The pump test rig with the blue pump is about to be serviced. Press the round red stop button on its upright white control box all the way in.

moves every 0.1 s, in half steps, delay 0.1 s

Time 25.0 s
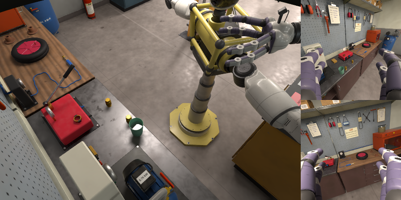C553 R457629686416507446448520583202t529383735i529616735m471616735r471384735e552737737 L582625424402518510511502599202t529617735i529383734m471383734r471617734e679690329

hold
Lt500488505i500507503m500507503r500493503
Lt500441516i500522509m500522509r500478509
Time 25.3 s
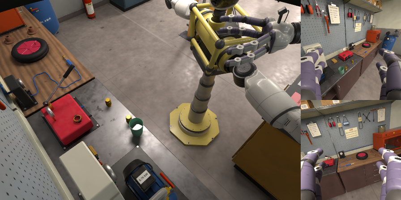C553 R457629686416507446448520583202t529383735i529616735m471616735r471384735e552737737 L582625424402518510511502599202t529616735i529383735m471383735r471617735e679690329

Lt500391511i500572516m500572516r500428516
Lt500360483i500587512m500587512r500413512
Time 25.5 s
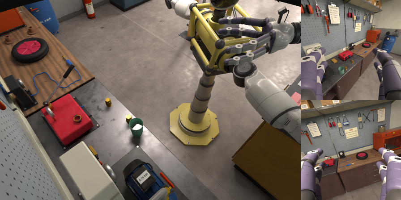C553 R457629686416507446448520583202t529383735i529616735m471616735r471384735e552737737 L582625424402518510511502599156t529578748i529397741m471397741r471603741e679690329

Lt500383462i500580503m500580503r500420503
Lt500435468i500542498m500542498r500458498
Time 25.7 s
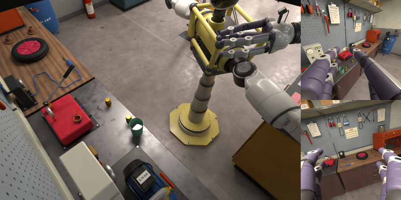C553 R457629686416507446448520583202t529383735i529616735m471616735r471384735e552737737 L582625424402518510510502599000t529482739i529457751m471458751r471542751e679690329

Lt500467479i500513499m500512499r500488499
Lt498471479i500522497m500499499r500501499
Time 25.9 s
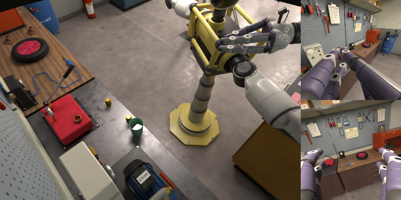C553 R457629686416507446448520583202t529383735i529616735m471616735r471384735e552737737 L582625424402518510510502599000t529469733i529452753m471484749r471516749e679690329

Lt491490491i500539484m500506486r500494486
Lt481514500i500542458m500508459r500492459
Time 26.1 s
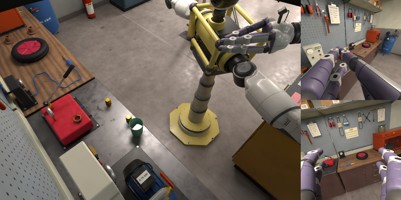C553 R457629686416507446448520583202t529383735i529616735m471616735r471384735e552737737 L582625424402518510511502599000t529467732i529450752m471483748r471516748e679690329

Lt475534503i500531431m500498434r500502434
Lt480534505i500523433m500494443r500506443
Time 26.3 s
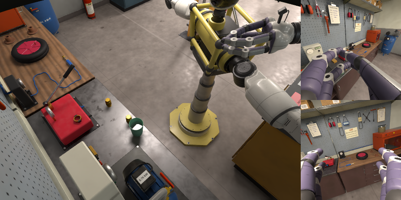C553 R457629686416507446448520583202t529383735i529616735m471616735r471384735e552737737 L582625424402518510511502599000t510482732i529476720m471489710r471511710e679690329

Lt493515500i500508457m500495468r500505468
Lt496506498i500493492m500496492r500504492
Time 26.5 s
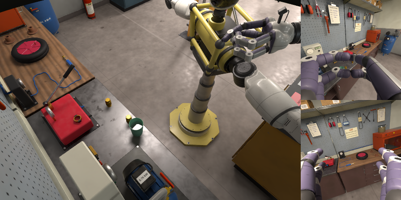C553 R457629686416507446448520583202t529383735i529616735m471616735r471384735e552737737 L582625424402518510511502599000t503500735i529484682m471486681r471514681e679690329

Lt497502499i500497495m500497494r500503494
Lt498501500i500498496
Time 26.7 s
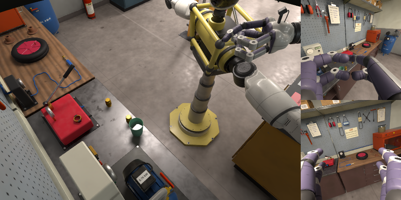C553 R457629686416507446448520583202t529383735i529616735m471616735r471384735e552737737 L582625424402518510511502599000t502501733i529481679m471484678r471516678e679690329

L493504496500498500500
L482510487501496498500t500498499i500501498
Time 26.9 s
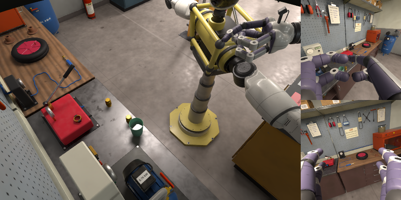C553 R457629686416507446448520583202t529383735i529616735m471616735r471384735e552737737 L582625424402518510510502599000t500501733i529480675m471483674r471517674e679690329

L466518476502492494500t500500501
L450526466503488492500t500500501
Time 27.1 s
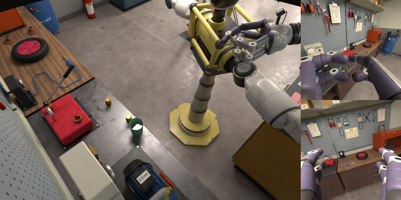C553 R457629686416507446448520583202t529383735i529616735m471616735r471384735e552737737 L579627422402519508508501600000t500500733i529481674m471482673r471518673e678690329

L440534457503484492500
L431540449503480492500i500501499
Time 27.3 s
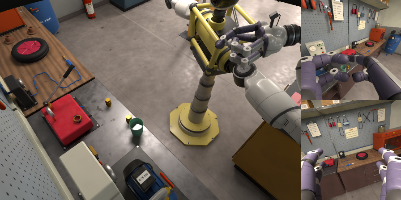C553 R457628686416507446448520583202t529383735i529616735m471616735r471384735e552737737 L573630417403522504504500600000t500500734i529481674m471482673r471518673e678690329

L424544445504478490500t500500501
L424542447504478490500
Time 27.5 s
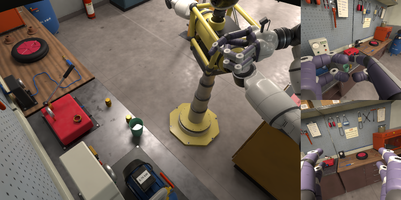C553 R457629686416508446448520583202t529383735i529616735m471616735r471384735e552737737 L565635411403526497497499600000t500500734i529481673m471482673r471518673e676689328

L426542446503480492500
L427544444501480491500
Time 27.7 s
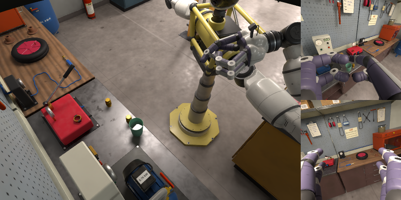C553 R457629686416508446448520583202t529383735i529616735m471616735r471384735e552737737 L557640405405530491489498599000t500501735i529482673m471482673r471518673e677687329

L424544445503480492500
L427540447502480494500
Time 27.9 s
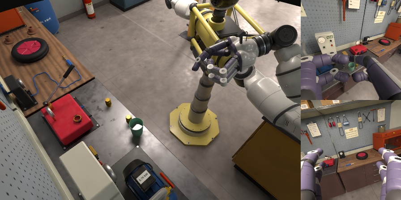C553 R457628686416508446448520583202t529383735i529616735m471616735r471384735e552738737 L548645398407534484483497598000t500500735i529482673m471482673r471518673e678685330

L427542447502480494500
R498500499 L424546445502480494500
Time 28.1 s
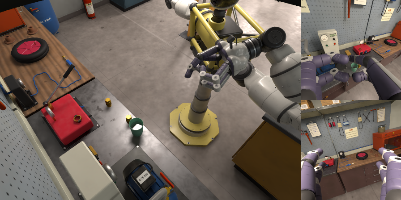C553 R457629686416507446448520583202t529383735i529616735m471616735r471384735e552737737 L540649393410537478475497597000t500500735i529482673m471482673r471518673e681679332

L426544446502482494500
L426542446502484494500
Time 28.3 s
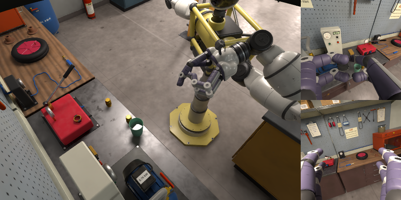C553 R457628686416508446448520583202t529383735i529616735m471616735r471384735e552737737 L532655386413540472468497595000t500500735i529482673m471482673r471518673e684670335

L425542443502484494500
L423544442503484495500
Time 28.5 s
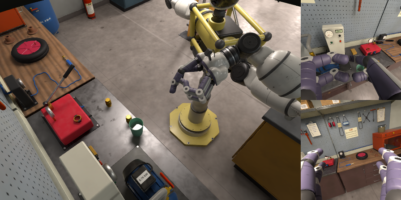C553 R457628686416508446449520583202t529383735i529616735m471616735r471384735e552737737 L523659380416544467462497593000t500500735i529482673m471482673r471518673e683661338

L424542445502486497500
L424544445500488496500
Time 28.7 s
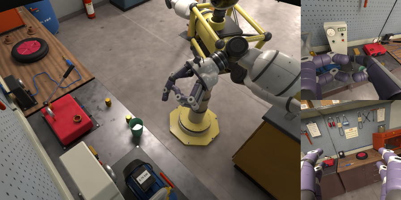C553 R457629686416508446449520583202t529383735i529616735m471616735r471384735e552737737 L513665372420547462455497589000t500500735i529482673m471482673r471518673e677648342

L425544443500488496500
L425544443502488497500
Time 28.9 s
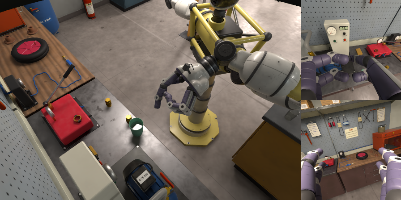C553 R457628686416508446449520583202t529383735i529616735m471616735r471384735e552737737 L507669367423549459452498588000t500500735i529482673m471482673r471518673e674644343

L423544442502488497500
L423544442500488496500
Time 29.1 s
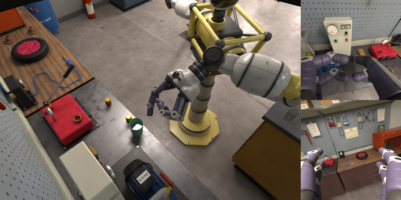C553 R457628686416508446449520583202t529383735i529616735m471616735r471384735e552737737 L499674361426551456448498585000t500500735i529482673m471482673r471518673e668638344

L425544443500490496500
L427544444501492498500
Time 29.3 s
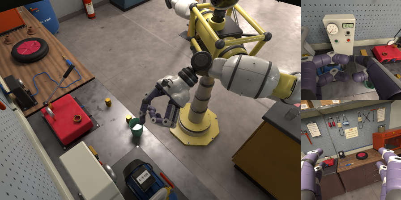C553 R457629686416508446449520583202t529383735i529616735m471616735r471384735e552737737 L488680353430554452443500582000t500500735i529482673m471482673r471518673e655630346

L426544441501492498500
L424546440501492498500
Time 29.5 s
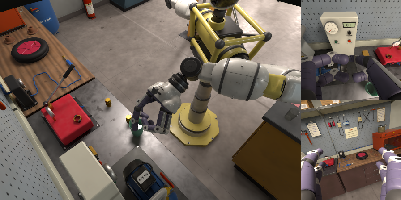C553 R457628686416508446448520583202t529383735i529616735m471616735r471384735e552737737 L482684348432555451441499581000t500500735i529482673m471482673r471518673e651629347

L430542446500494500500
L441538451
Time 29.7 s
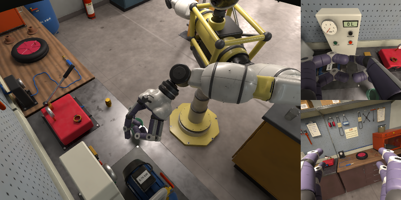C553 R457629686416508446449520583202t529383735i529616735m471616735r471384735e552737737 L474689342435556449438500579000t500500735i529482673m471482673r471518673e642626348

L454532457
L462526466
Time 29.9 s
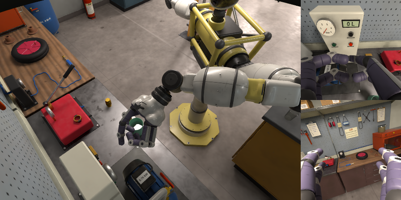C553 R457628686416508446448520583202t529383735i529616735m471616735r471384735e552737737 L467694336435556449438500578000t500500735i529482673m471482673r471518673e633627347

L472518477
L480512483
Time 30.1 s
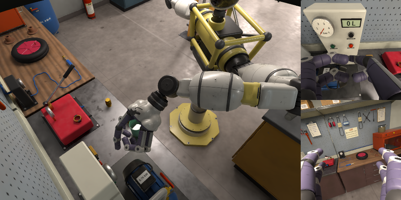C553 R457629686416508446448520583202t529383735i529616735m471616735r471384735e552737737 L464696333435556449438500578000t500500735i529482673m471482673r471518673e631628347

L490508489
hold
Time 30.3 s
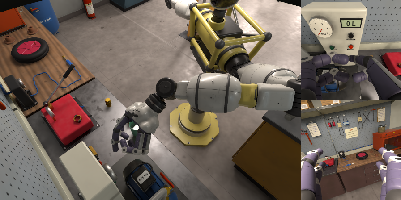C553 R457629686416508446448520583202t529383735i529616735m471616735r471384735e552737737 L462697332435556449438500579000t500500735i529482673m471482673r471518673e630628347

L500500500
hold
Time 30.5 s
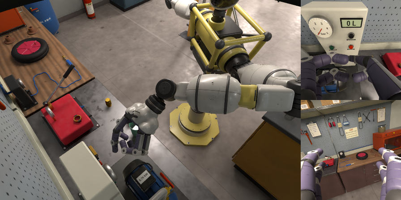C553 R457628686416507446448520583202t529383735i529616735m471616735r471384735e552737737 L462697332434555449438500579000t500500735i529482673m471482673r471518673e630629346

hold
L492506495
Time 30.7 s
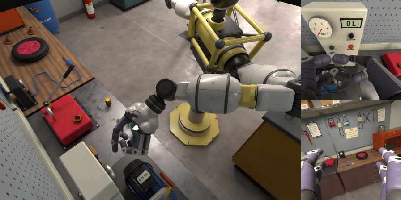C553 R457628686416507446448520583202t529383735i529616735m471616735r471384735e552737737 L462697332434555449438500579000t500500735i529482673m471482673r471518673e630629346

L482514487
L469522478
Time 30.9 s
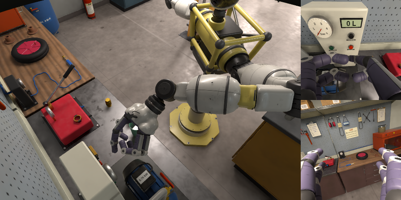C553 R457628686416507446448520583202t529383735i529616735m471616735r471384735e552737737 L461699331434555449438500579000t500500735i529482673m471482673r471518673e628629346

L462526471
L460522470
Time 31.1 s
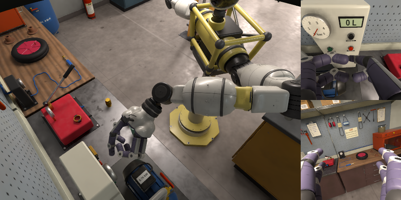C553 R457628686416508446448520583202t529383735i529616735m471616735r471384735e552737737 L457701328435556449438500579000t500500735i529482673m471482673r471518673e626629346

L466510471
L473502476
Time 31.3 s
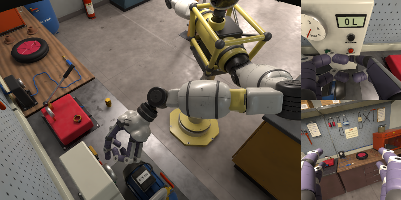C553 R457628686416508446448520583202t529383735i529616735m471616735r471384735e552737737 L453703325435556448438500578000t500500735i529482673m471482673r471518673e622630346

L478500482
L482498484
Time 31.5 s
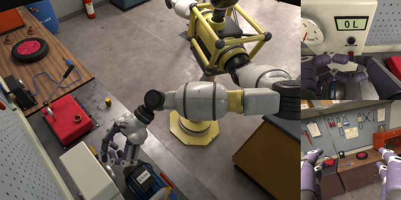C553 R457628686416508446448520583202t529383735i529616735m471616735r471384735e552737737 L450703322435556449438500579000t500500735i529482673m471482673r471518673e619630347

L483498482
L481498481
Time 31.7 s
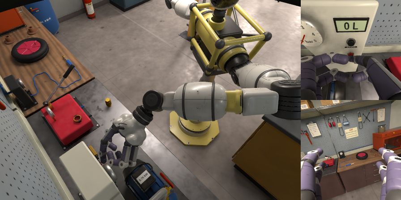C553 R457629686416507446448520583202t529383735i529616735m471616735r471384735e552737737 L449703322435556449438500579000t499499734i529482673m471482673r471518673e618630347

L477498476
L477498473
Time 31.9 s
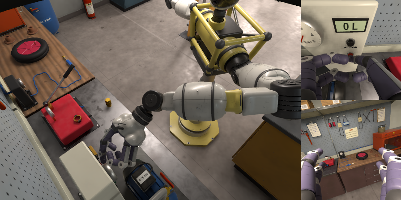C553 R457628686416507446448520583202t529383735i529616735m471616735r471384735e552737737 L449703322435557450439499579000t499497733i529482673m471482673r471518673e617630347

Lt501504503
L480498471t501505503
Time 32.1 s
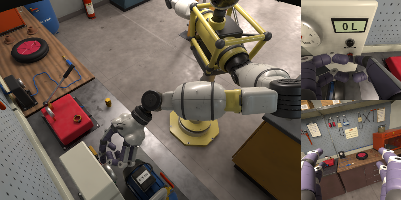C553 R457628687416507446448520583202t529383735i529616735m471616735r471384735e552737737 L449703322435557450439499579000t499496733i529482673m471482673r471518673e617630347

Lt502506503
Lt502507504
L488498478t502507504
L499496487t502508504
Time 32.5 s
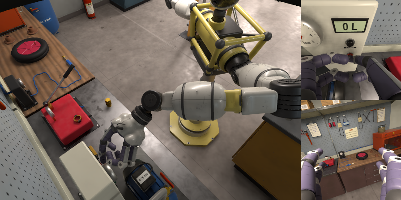C553 R457628687416507446448520583202t529383735i529616735m471616735r471384735e552737737 L449703322435557450439499579000t499497733i529482673m471482673r471518673e617630347

L516490508t502507504
L536480530t502506503
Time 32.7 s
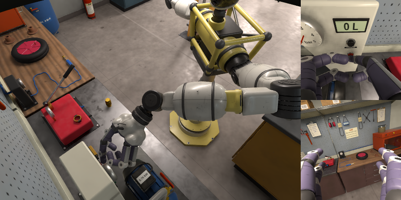C553 R457628686416507446448520583202t529383735i529616735m471616735r471384735e552737737 L449703322435557449438499579000t499500734i529482673m471482673r471518673e618630347

L554466549t502502502
L568454557t499497498
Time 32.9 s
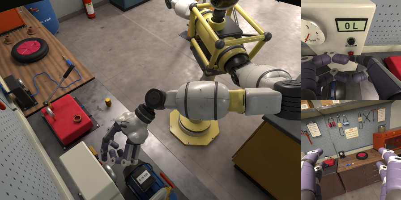C553 R457628686416507446448520583202t529383735i529616735m471616735r471384735e552737737 L453701324434556449438499579000t501504737i529482673m471482673r471518673e622629346

L569446556t499495498
R500500500 L567442555t499496498e558486509
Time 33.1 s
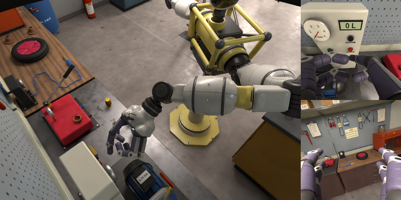C553 R457629686416507446448520583202t529383735i529616735m471616735r471384735e552738737 L460696331434554449439499579000t501504737i529482673m471482673r471518673e629628347

L561442550
L553446543
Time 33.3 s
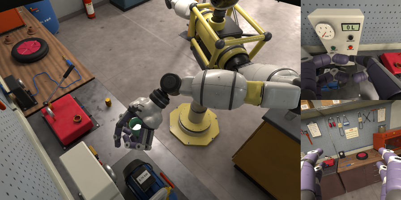C553 R457629686416507446448520583202t529383735i529616735m471616735r471384735e552738737 L468690336433554449439499579000t500500735i529482673m471482673r471518673e636627347

L541458533
L528468523
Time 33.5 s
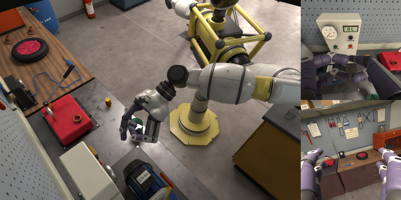C553 R457628686416507446448520583202t529383735i529616735m471616735r471384735e552738737 L474684341433554449439499579000t500500735i529482673m471482673r471518673e641626348

L516482512
hold
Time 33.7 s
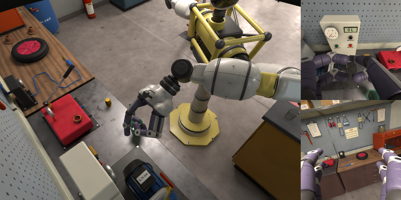C553 R457629686416507446448520583202t529383735i529616735m471616735r471384735e552738737 L477680344434555449439499579000t500500735i529482673m471482673r471518673e644625349

hold
hold
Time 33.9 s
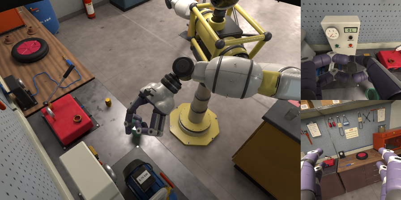C553 R457629686416507446448520583202t529383735i529616735m471616735r471384735e552738737 L478679344434555449438500579000t500500735i529482673m471482673r471518673e645625349

Lt502508503i500498508m500498508r500502508
Lt507537510i500483536m500482536r500518536
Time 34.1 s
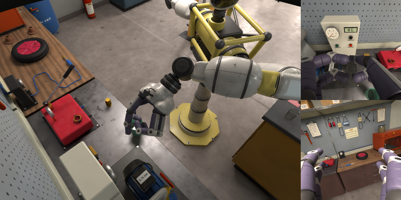C553 R457629686416507446448520583202t529383735i529616735m471616735r471384735e552737737 L478680344434555449438500579000t500500735i529482673m471482673r471518673e644624350

Lt518577510i500444559m500443559r500557559
Lt521588501i500418550m500418549r500582549
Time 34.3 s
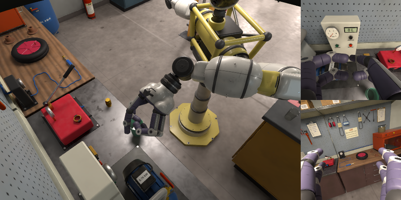C553 R457629686416507446448520583202t529383735i529616735m471616735r471384735e552737737 L478680344434555449438500579009t503513740i529478687m471478687r471522687e644624350

Lt518569492i500424522m500424522r500576522
Lt509540490
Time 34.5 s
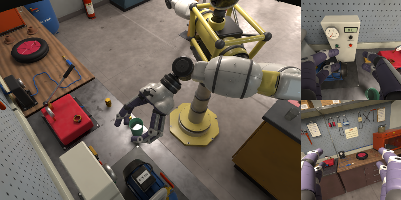C553 R457629686416507446448520583202t529383735i529616735m471616735r471384735e552737737 L478680344434555449438500579149t521587744i529413737m471413736r471587736e644624350

Lt506520493i500482498m500482498r500518498
Lt504511496
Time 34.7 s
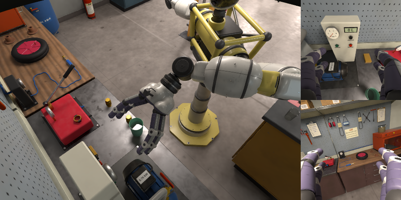C553 R457629686416507446448520583202t529383735i529616735m471616735r471384735e552737737 L478680344434555449438500579193t526608739i529390736m471389736r471611736e644624350

hold
Lt501502499
